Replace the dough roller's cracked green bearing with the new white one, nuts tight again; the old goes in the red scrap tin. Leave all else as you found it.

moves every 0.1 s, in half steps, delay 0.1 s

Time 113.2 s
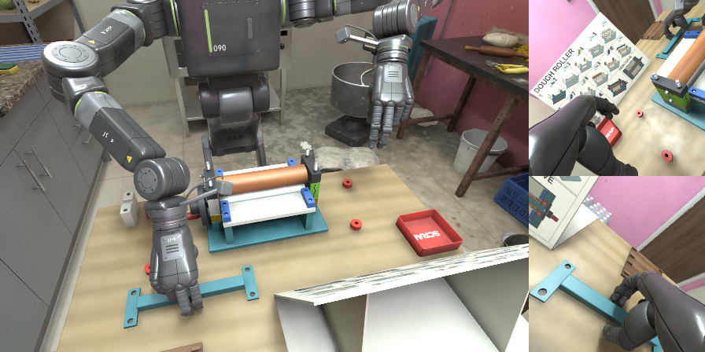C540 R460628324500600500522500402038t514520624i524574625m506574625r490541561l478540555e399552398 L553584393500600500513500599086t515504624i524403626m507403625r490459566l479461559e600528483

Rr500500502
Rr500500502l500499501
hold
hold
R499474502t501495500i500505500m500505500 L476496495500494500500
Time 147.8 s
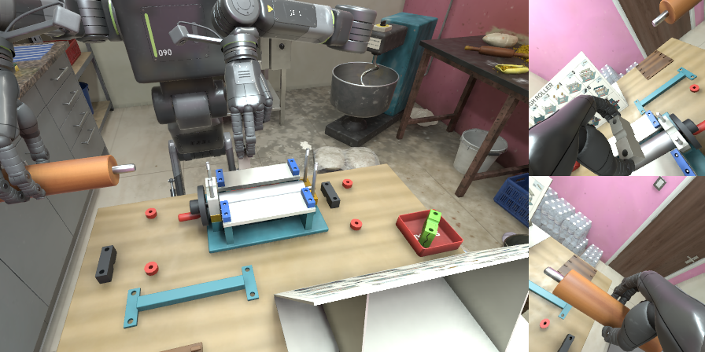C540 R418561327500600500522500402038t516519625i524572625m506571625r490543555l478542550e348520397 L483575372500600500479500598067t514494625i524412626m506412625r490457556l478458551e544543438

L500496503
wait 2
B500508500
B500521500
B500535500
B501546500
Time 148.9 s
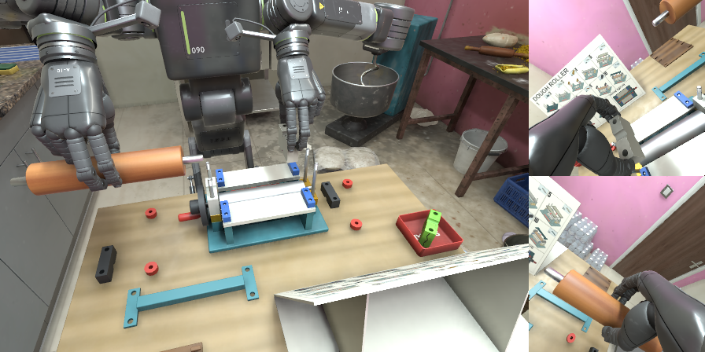C540 R444561333499600500522500402038t516519625i524572625m506571625r490543555l478542550e373520402 L509575377499600500479500598067t515494625i524412626m506412625r490457556l478458551e569543444

B500527500
B501513500
hold
hold
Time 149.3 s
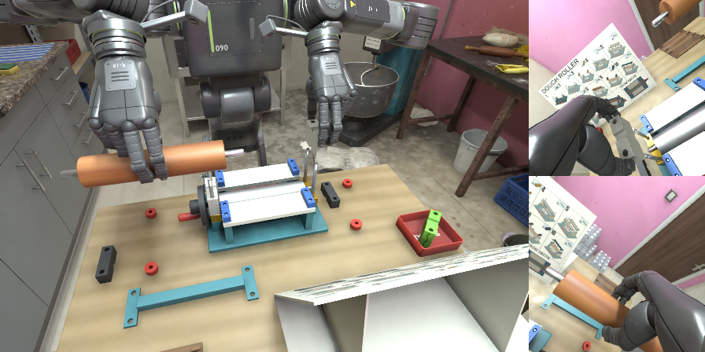C540 R456561336499600500522500402038t516519625i524572625m506571625r490543555l478542550e384521406 L521575380499600500479500598067t515494625i524412626m506412625r490457556l478458551e580543446

hold
Rt501527493m500487496
R510492507
hold
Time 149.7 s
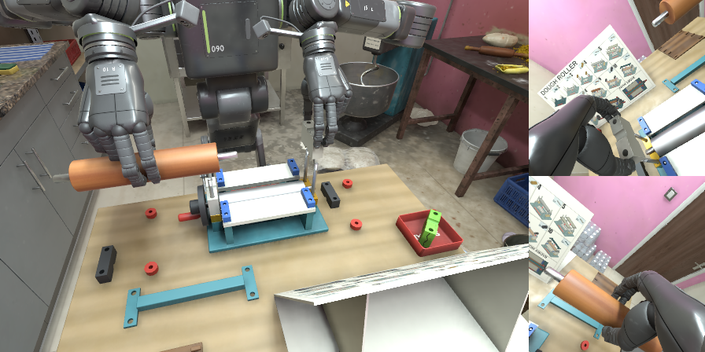C540 R454562335500600500522500402038t516519625i524572625m506571625r490543555l478542550e384520405 L519575380500600500479500598067t515494625i524412626m506412625r490457556l478458551e580543446

hold
hold
hold
hold
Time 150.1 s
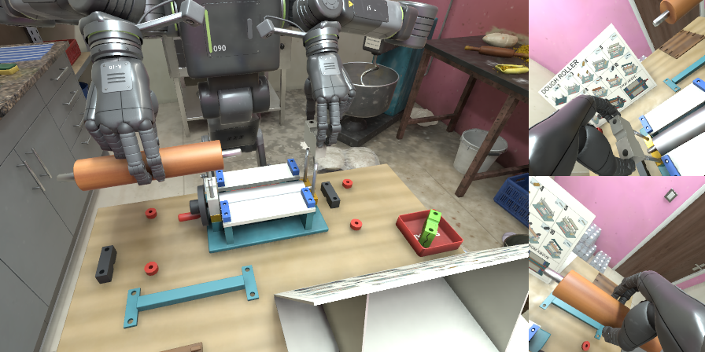C540 R455561335500600500522500402038t515519625i524572625m506572626r490543555l478542550e384520405 L520575380500600500479500598067t515494625i524412626m506412625r490457556l478458551e580543446

L499498504
L499500504
L499504504
L500508503
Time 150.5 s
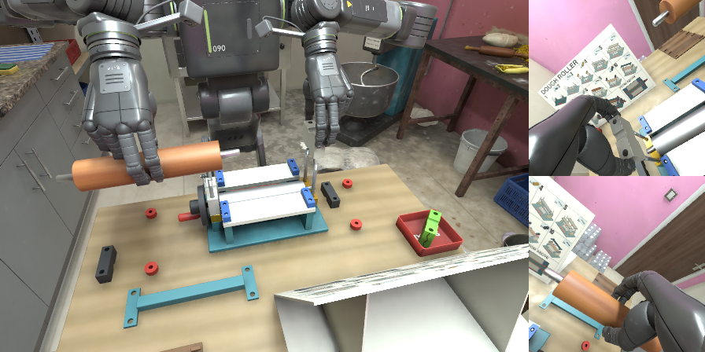C540 R454561335500600500522500402038t515519625i524572625m506572626r490543555l478542550e384520405 L519575380500600500479500598067t515494625i524412626m506412625r490457556l478458551e580543446

L500508503
L500508503
L500510503t500479498
L500510503
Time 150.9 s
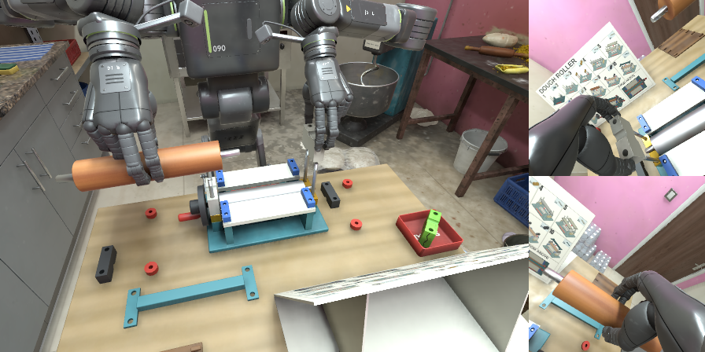C540 R454561335500600500522500402038t515519625i524572625m506572626r490543555l478542550e384520405 L519578380500600500479500598067t515494625i524412626m506412625r490457556l478458551e580545446

L500508503
L500506503
L500504503
L500504503
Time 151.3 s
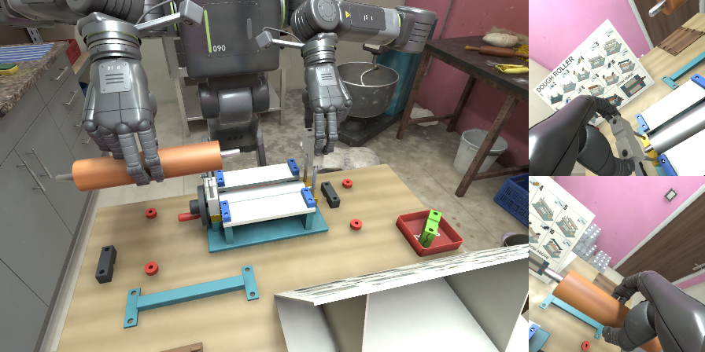C540 R454561335500600500522500402038t515519625i524572625m506572626r490543555l478542550e384520405 L519580380500600500479500598067t515494625i524412626m506412625r490457556l478458551e581546446

L500506503
L500508503
L500508503
L500508503
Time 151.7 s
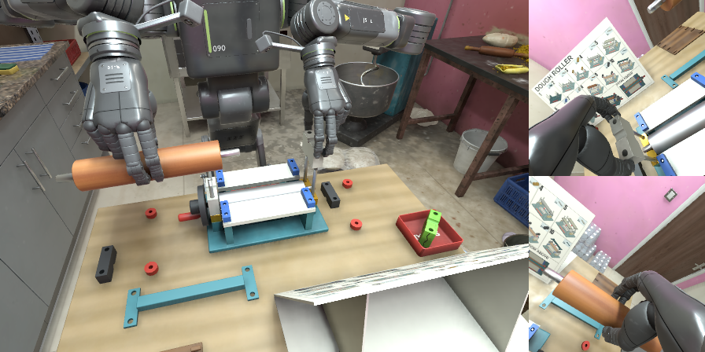C540 R454561335500600500522500402038t515519625i524572625m506572626r490543555l478542550e384520405 L519582380500600500479500598067t514494624i524412626m506412625r490457556l478458551e581547447

L500508503
L500508503
L500508503
L500508503
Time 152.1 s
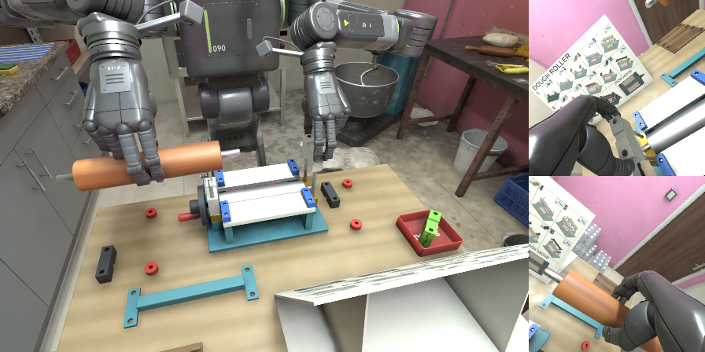C540 R454561335500600500522500402038t515519625i524572625m506572626r490543555l478542550e384520405 L519584380500600500479500598067t514494624i524412626m506412625r490457556l478458551e581548447

L500510503
hold
L500510503
hold
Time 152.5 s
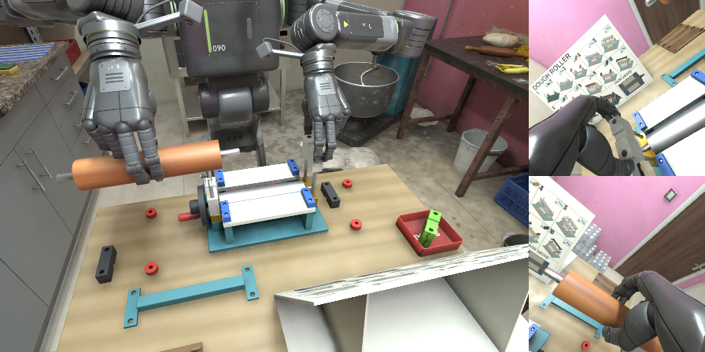C540 R454561335500600500522500402038t515519625i524572625m506572626r490543555l478542550e384520405 L519585380500600500479500598067t514494624i524412626m506412625r490457556l478458551e581549447

Rt503527493 Lt502479499i500509500
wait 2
L500522503
L500538503
L500550503
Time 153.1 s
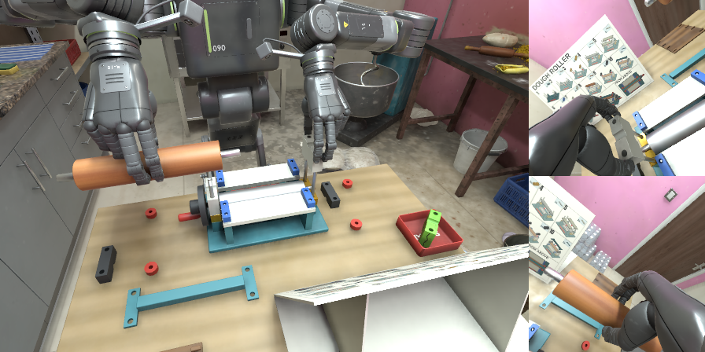C540 R454561335500600500522500402038t516519625i524572625m506572626r490543555l478542550e384520405 L519585380500600500479500598067t514494624i524413626m506413625r490457556l478458551e581549447

L500548503
L502550504
L502554504e502518504
L502554504t503478499i499509500
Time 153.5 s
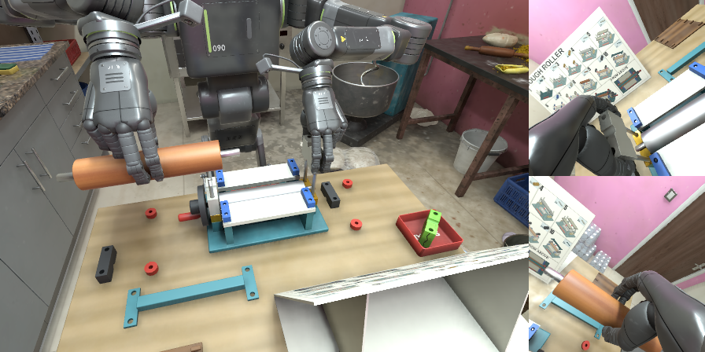C540 R454561335500600500522500402038t516519625i524572625m506572626r490543555l478542550e385521405 L519593380500600499479501598067t514495624i524413626m506413625r490457556l478458551e581553448

L502554504
L504556505t502479499
L504560505t501484500i499507501m500503500
L505562506t501494501i500504501m500501500
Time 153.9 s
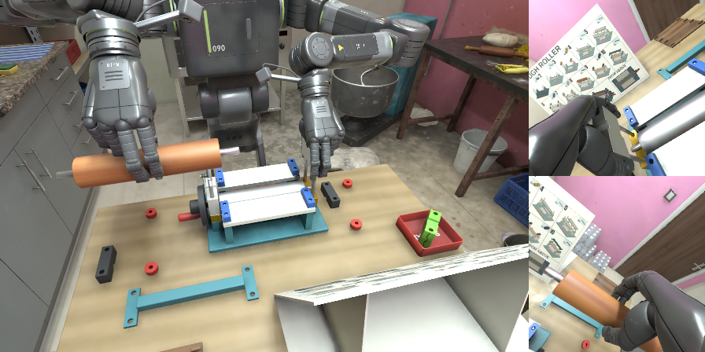C540 R454561336500600500522500402038t516519625i524572625m506572626r490543555l478542550e385521405 L519596379499600497479503598063t514493624i524411625m506419625r490457556l478458551e581555448

Lt501500500i500501500m500498500
Lt500501500i500501500m500499499
Lt499500500i500500501m500497499
Lt499501500i500499500m500497500
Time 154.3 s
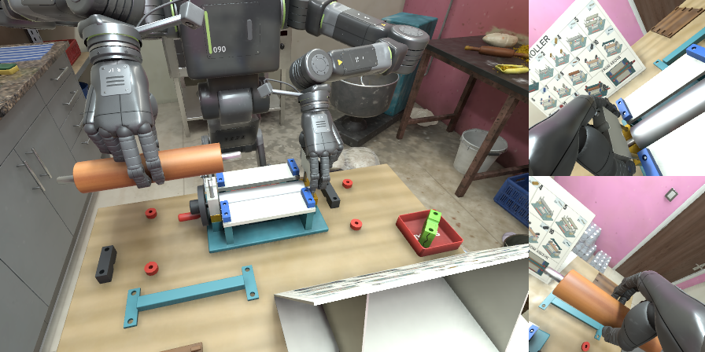C540 R455562335500600500522500402038t516519625i524572625m506572626r490543555l478542550e385521405 L519604380499600500479500598068t515496624i524410625m506417625r490457556l478458551e581558449

Lt499503500i500498500m500495500
Lt500509500i500493500m500487500r500501504l500501501
Ri498487496 Lt500510500i500491500m500485500l500502505
Lt501505500i499496500m500491500r500502507l500501504
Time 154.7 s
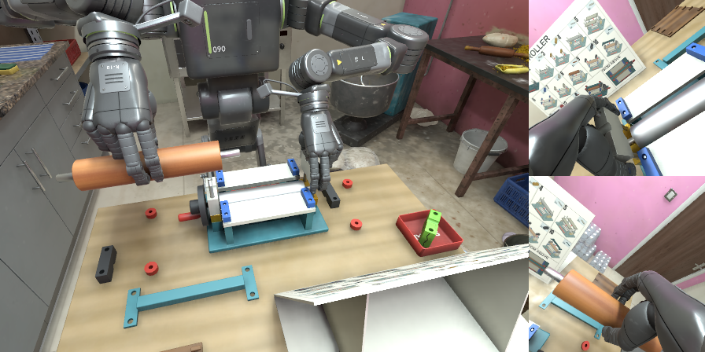C540 R454561335500600500522500402038t516519625i524572625m506572626r490543555l478542550e384521405 L519604380500600500479500598078t514501624i524405625m506409625r490458557l478459551e581558448

Lt501499500i499501500m500499500l501501506
Lr500501505
Lm500502500r500500502l501501504
Lr500500502l500500502
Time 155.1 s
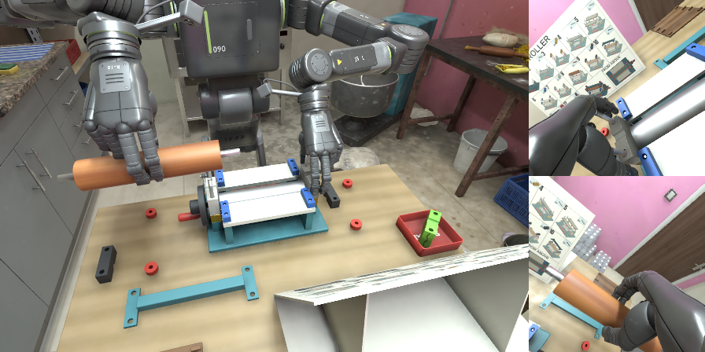C540 R454561335500600500522500402038t516519625i524572625m506571626r490543555l478542550e384521405 L519604380500600500479500598088t515504624i523402625m506401625r490460564l479461558e581558448

Ll500500501
hold
L500482503
R502494504 L500460503
R512498517 L502444501
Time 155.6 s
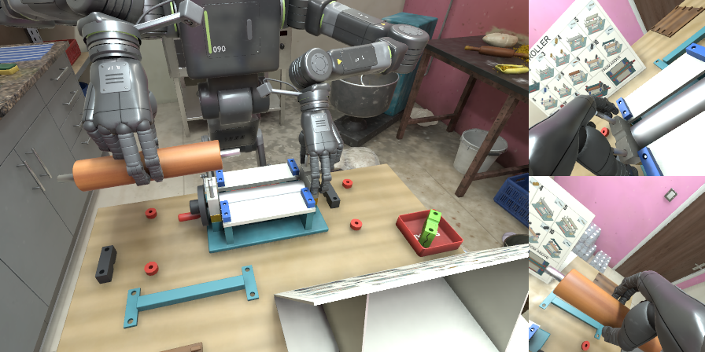C540 R454561335500600500522500402038t516519625i524572625m506571626r490543555l478542550e384521405 L519603380500600500479500598087t515504624i523402625m506402625r490460566l478461560e581557448

R529502532 L500440503
R547506550 L500436503500502500500
R562510564 L504440505500504500500
R570516573e530488493 L526450512500508500500e520472520
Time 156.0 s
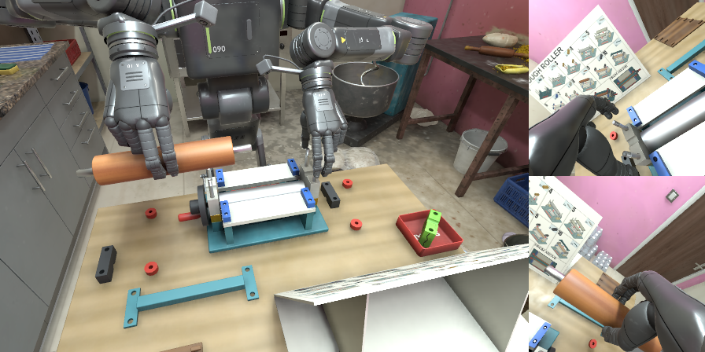C540 R460563341500600500521500402038t516519625i524572625m506571626r490543555l478542550e386520405 L519591380500600500480500598087t515504624i523402625m506402625r490460566l479461560e581552447

R574522575e537488490 L552462521500516500500e541476546
R574524575e544492488 L580476530500522500500
R574530575t501527493i499487497e550498487 L600488537500526500500
R570536573e555502486 L604498541500528500500
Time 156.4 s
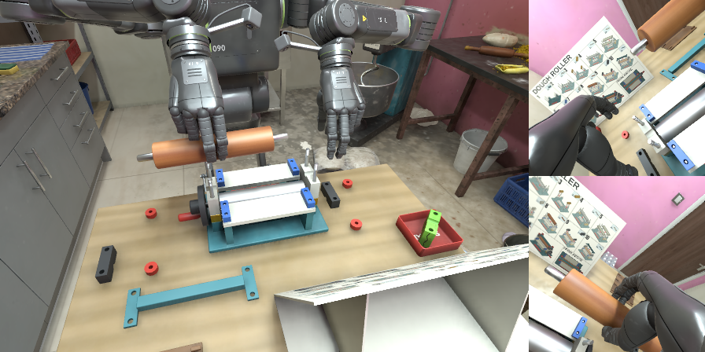C540 R475568357500600500522500402038t516519625i524572625m506571626r490543555l478542550e393518403 L529582384500600500491500600087t515504624i523402625m506402625r490460566l479461560e589547457

R567542570e558508486 L598504539499528502500
R552548557e552514487 L576506529500522500500
R538554543e541522488 L550504520500514500500
R518546523e526520492 L523502510500508500500
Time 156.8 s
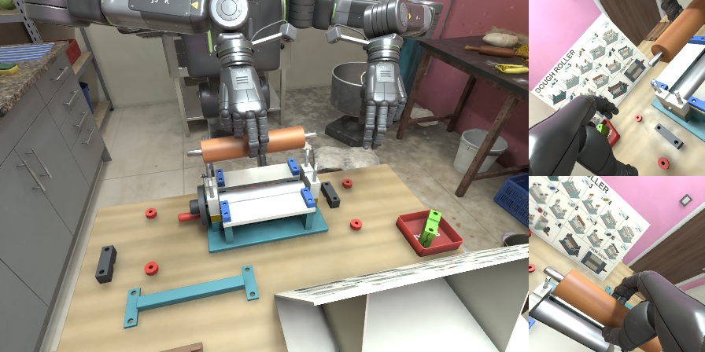C540 R490578372499600500522500402038t515519625i524571625m506571626r490543555l478542550e405520400 L551583392500600500510500599087t515504624i523402625m506402625r490460566l479461560e600547478

R503536510e512518494
R498516503e505512496
R498504503e501506498
Re500500500
